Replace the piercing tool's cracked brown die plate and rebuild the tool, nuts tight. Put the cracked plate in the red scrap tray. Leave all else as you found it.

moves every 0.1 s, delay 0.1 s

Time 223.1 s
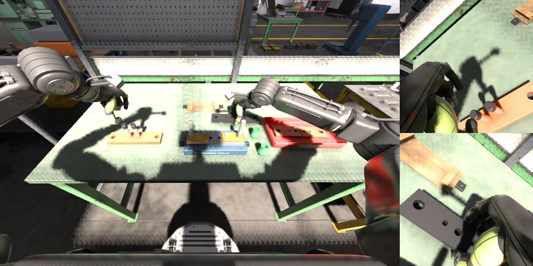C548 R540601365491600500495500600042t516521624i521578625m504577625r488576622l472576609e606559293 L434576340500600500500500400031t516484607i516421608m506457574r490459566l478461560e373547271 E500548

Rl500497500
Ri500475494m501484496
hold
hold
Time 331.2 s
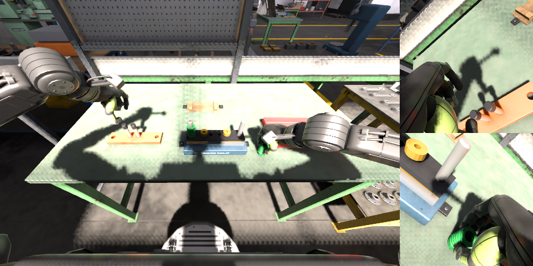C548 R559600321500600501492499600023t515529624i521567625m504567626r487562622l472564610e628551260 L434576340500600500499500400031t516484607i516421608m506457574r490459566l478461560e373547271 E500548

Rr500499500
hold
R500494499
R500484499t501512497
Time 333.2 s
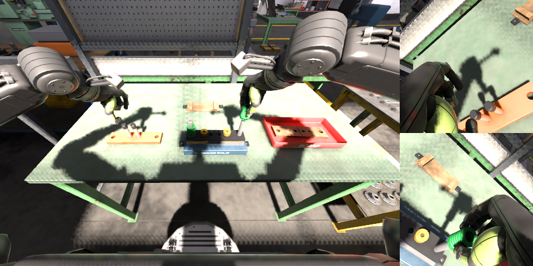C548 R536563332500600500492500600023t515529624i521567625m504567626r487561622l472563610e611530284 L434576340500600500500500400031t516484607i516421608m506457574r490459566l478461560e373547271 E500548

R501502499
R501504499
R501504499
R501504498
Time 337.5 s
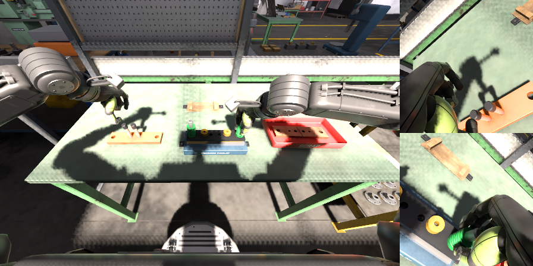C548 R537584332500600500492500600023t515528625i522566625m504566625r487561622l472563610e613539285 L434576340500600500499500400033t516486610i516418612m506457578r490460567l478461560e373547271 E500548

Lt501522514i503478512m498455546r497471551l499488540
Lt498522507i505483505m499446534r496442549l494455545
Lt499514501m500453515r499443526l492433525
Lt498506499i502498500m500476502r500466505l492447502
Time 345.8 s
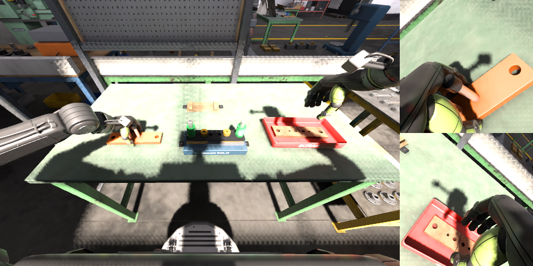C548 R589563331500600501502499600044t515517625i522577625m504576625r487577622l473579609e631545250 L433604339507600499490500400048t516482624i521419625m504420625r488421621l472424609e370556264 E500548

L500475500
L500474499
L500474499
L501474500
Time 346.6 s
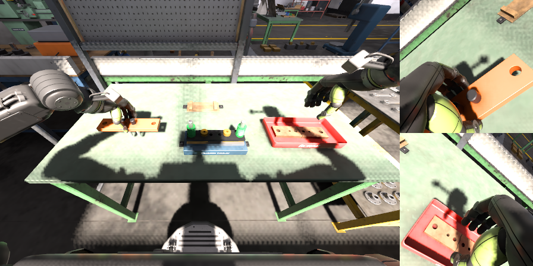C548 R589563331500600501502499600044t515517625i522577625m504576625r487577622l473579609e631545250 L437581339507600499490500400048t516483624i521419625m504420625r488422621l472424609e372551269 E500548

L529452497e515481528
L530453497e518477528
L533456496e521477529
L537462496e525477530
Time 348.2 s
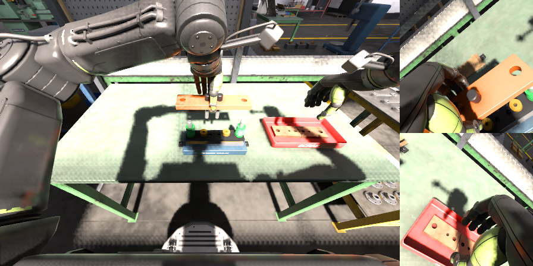C548 R588563331500600501502499600044t515517625i522577625m504576625r487577622l473579609e630545250 L513558331507600499488499401048t516483624i521419625m504420625r488422621l472424609e430526309 E500548

L504522498
L499521499
L498520499e499508502
L499515498
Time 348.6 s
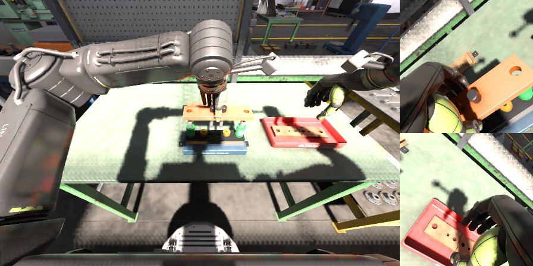C548 R588563331500600501502499600044t515517625i522577625m504576625r487577622l473579609e630545250 L514568331507600499489500401048t516483624i521419625m504420625r488422621l472424609e431531310 E500548

L499506498
hold
hold
hold
hold
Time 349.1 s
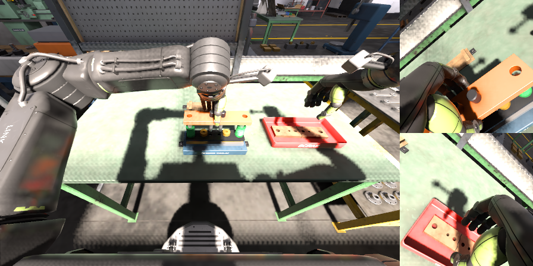C548 R589563331500600501502499600044t515517625i522577625m504576625r487577622l473579609e630545249 L514571331507600499488500401048t516483624i521419625m504420625r488422621l472424609e430532311 E500548

hold
L498496499
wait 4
L499499498501499499500
L499501497
L499502498
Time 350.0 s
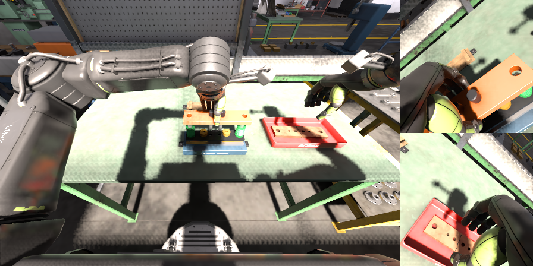C548 R589563331500600501502499600044t515517625i522577625m504576625r487577622l473579609e630545250 L514571331508600499489500401048t516483624i521419625m504420625r488422621l472424609e430533311 E500548

L499502499
L499502499
L499502498
L499502498
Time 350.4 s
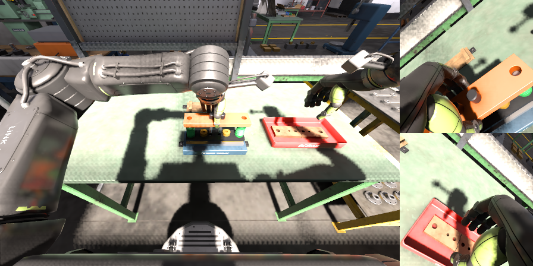C548 R589563331500600501502499600044t515517625i522577625m504576625r487577622l473579609e630545250 L514573331508600499489500401048t516483624i521419625m504420625r488422621l472424609e430534311 E500548

L499502499
L499502499
L499501499
hold
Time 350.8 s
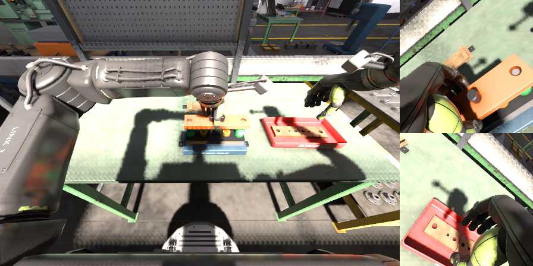C548 R588563331500600501502499600044t515517625i522577625m504576625r487577622l473579609e630545250 L514575331508600499489500401048t516483624i521419625m504420625r488422621l472424609e430535311 E500548

hold
hold
L498497498
L498499498
L499501498
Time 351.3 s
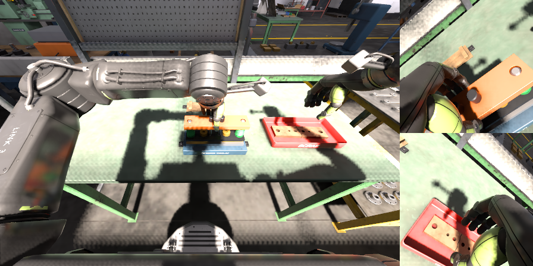C548 R589563331500600501502499600044t515517625i522577625m504576625r487577622l473579609e630545249 L514576331508600500489500401048t516483624i521419625m504420625r488422621l472424609e430535311 E500548

L499502497
L499502497
L499502498
L499502498
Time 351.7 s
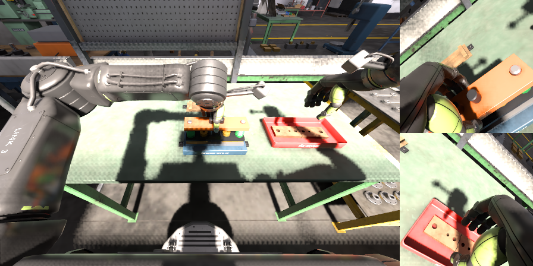C548 R588563330500600501502499600044t515517625i522577625m504576625r487577622l473579609e630545249 L514578331508600499489500401048t516482624i521419625m504420625r488421621l472424609e430537311 E500548

L499502498
L499502498
hold
L499497499
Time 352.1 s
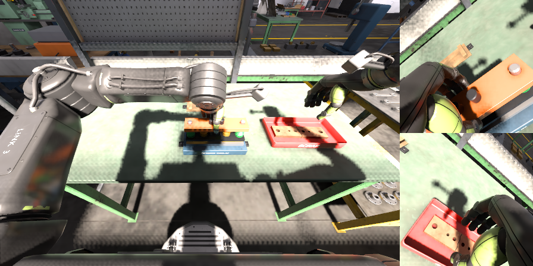C548 R589563331500600501502499600044t515517625i522577625m504576625r487577622l473579609e630545250 L514579331508600500489501401048t516482624i521419625m504420625r488421621l472424609e430537312 E500548

L499497498
hold
hold
hold
hold
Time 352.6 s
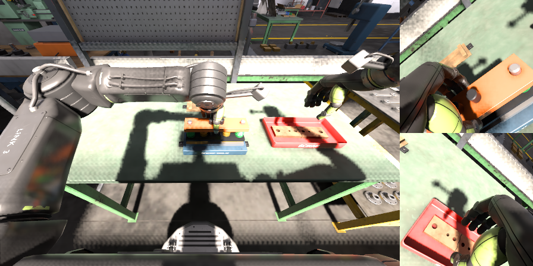C548 R589563330500600501502499600044t515517625i522577625m504576625r487577622l473579609e630545249 L514579331508600499489500401048t516482624i521419625m504420625r488421621l472424609e430537312 E500548

hold
L499500498t501476494i499514498m500507499r500503500
Lt500498500i500501500m500501500r500501500
Lt500502500i500498500m500498500r500498500l500498500
L499499498t500504500i500497500m500497500r500496500l500495500
Lt500512499i500492500m500492500r500491500l500489500
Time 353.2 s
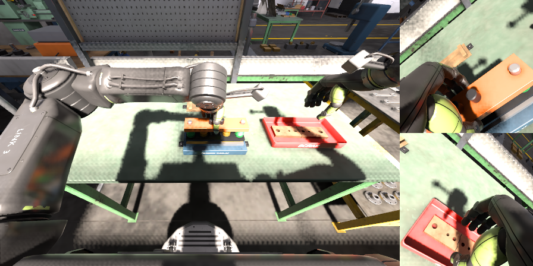C548 R589563331500600501502499600044t515517625i522577625m504576625r487577622l473579609e630545250 L514579331508600500489500401053t516485624i521416625m504417625r488419622l472422609e430537312 E500548

L499498498t499515500i500487500m500487500r500488500l501489500
L499498499t499510500i500491500m500492500r500494500
L499496500t499503500i500501500m500500499
L499487500500499500500t500499500i500506500m500504500l500498499
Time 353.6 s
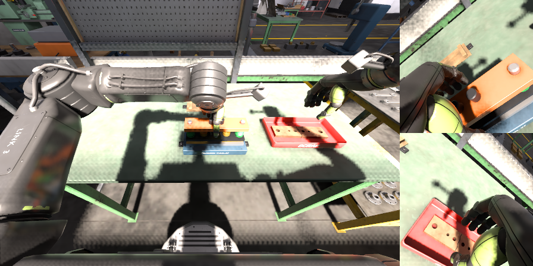C548 R589563331500600501502499600044t515517625i522577625m504576625r487577622l473579609e630545250 L514578331508600499489500401075t515497624i521406626m504408625r488409622l473411609e430537312 E500548

L498477499
L493466498500499501500t500499500
L484461498500498502500
L467473497500498502500l500501501
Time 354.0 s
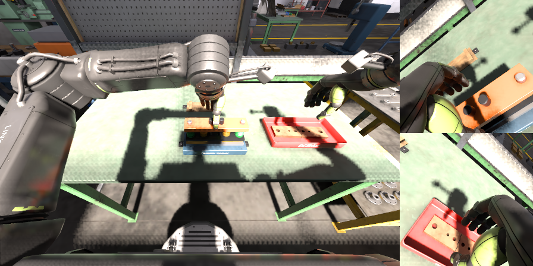C548 R588563331500600501502499600044t515517625i522577625m504576625r487577622l473579609e630545250 L511565330507600500491500400070t515496624i521411626m504411626r488410622l473409608e429530310 E500548

L452489495500498501500e460497488
L445497495500498501500l500500501e453501484
L445498495500498502500l500499500
L447497495
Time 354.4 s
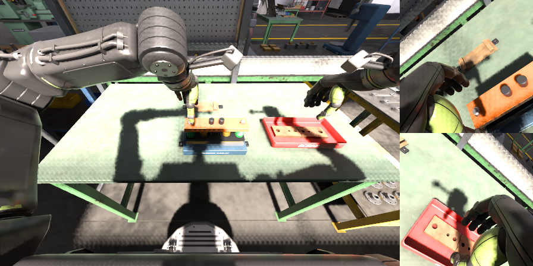C548 R589563331500600501502499600044t515517625i522577625m504576625r487577622l473579609e631545250 L489562329505600500494501400070t515496624i521411626m504411626r488410622l473410609e410530304 E500548

L447497495500498502500
L446498496
L446498495499498502500
L446498495499498502500
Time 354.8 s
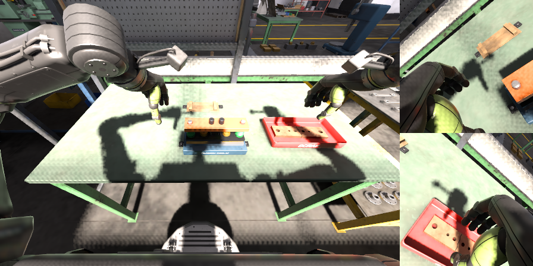C548 R589563331500600501502499600044t515517625i522577625m504576625r487577622l473579609e631545250 L466561328503600500497500400070t515496624i521411626m504411626r488410622l472409608e390535292 E500548

L449497496500498502500e466508464
L459498496
L471498496500499501500
L485499498
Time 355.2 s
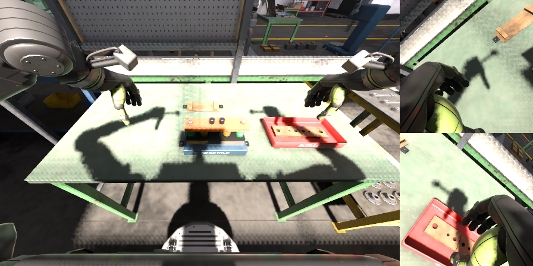C548 R589563331500600501502499600044t515517625i522577625m504576625r487577622l473579609e631545250 L448561327501600500499500400070t515496624i521411626m504411626r488410622l472409608e379539279 E500548

hold
L500499500
hold
hold
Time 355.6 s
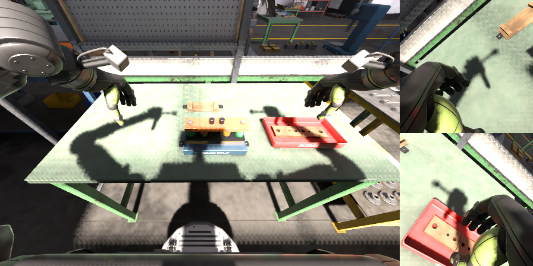C548 R589563331500600501502499600044t515517625i522577625m504576625r487577622l473579609e631545250 L447561327500600500499500400070t515496624i521411626m504411626r488410622l472409608e378539278 E500548

hold
hold
L500500500
hold
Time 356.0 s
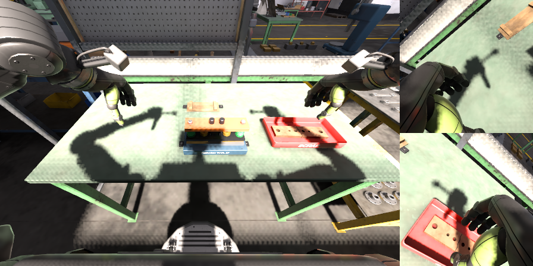C548 R589563331500600501502499600044t515517625i522577625m504576625r487577622l473579609e631545250 L447561327500600500499500400070t515496624i521411626m504411626r488410622l472409608e378539278 E500548

hold
L500499499
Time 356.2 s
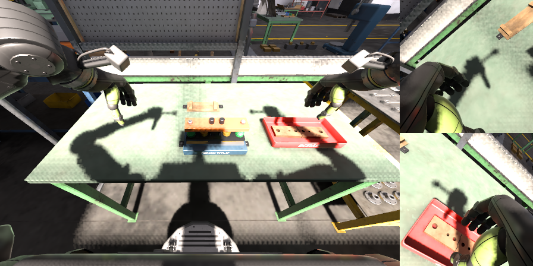C548 R589563331500600501502499600044t515517625i522577625m504576625r487577622l473579609e631545250 L447561327500600500499500400070t515496624i521411626m504411626r488410622l472409608e378539278 E500548

hold
hold
hold
hold
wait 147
done
